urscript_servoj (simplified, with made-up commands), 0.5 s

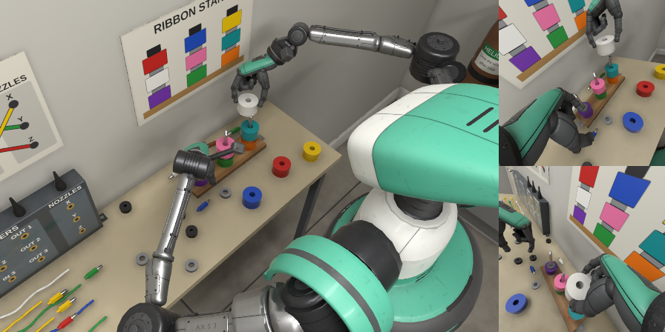R joints 91 56 -94 88 115 -50 -5, 535 -169 230, -22 30 -93, 82 57 -1, 34, tips 15 13 125, 15 80 125, 7 45 64, -10 42 57, -22 41 52. L joints 50 44 -56 114 56 -64 36, 456 43 175, -12 -23 -97, -89 46 0, 30, tips 15 -15 124, 15 -77 125, 6 -44 74, -10 -40 66, -21 -39 60. Torso joints 362. Base. Camera -38 484 1081, 39 -46 -80, -71 -70 7
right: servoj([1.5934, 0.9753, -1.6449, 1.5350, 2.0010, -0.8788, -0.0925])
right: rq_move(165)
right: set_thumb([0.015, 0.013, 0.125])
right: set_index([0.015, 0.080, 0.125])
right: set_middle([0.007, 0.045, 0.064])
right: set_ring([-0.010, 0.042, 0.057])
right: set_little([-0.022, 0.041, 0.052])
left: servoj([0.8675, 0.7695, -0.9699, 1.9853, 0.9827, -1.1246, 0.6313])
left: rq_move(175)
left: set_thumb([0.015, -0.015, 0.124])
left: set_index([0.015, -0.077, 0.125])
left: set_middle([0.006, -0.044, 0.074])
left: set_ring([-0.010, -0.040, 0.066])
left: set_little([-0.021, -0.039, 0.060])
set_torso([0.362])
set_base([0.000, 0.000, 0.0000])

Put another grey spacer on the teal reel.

right: servoj([1.6161, 0.6827, -1.6751, 1.4368, 1.8809, -0.7961, 0.1535])
right: rq_move(206)
right: set_thumb([0.016, 0.021, 0.123])
right: set_index([0.016, 0.072, 0.125])
right: set_ring([-0.010, 0.041, 0.058])
right: set_little([-0.021, 0.040, 0.052])
left: servoj([0.6154, 1.1692, -0.9309, 2.2210, 0.9379, -0.8967, 0.6487])
left: rq_move(174)
left: set_index([0.015, -0.078, 0.125])
left: set_middle([0.006, -0.044, 0.075])
set_torso([0.363])
set_base([0.000, 0.000, -0.0001])
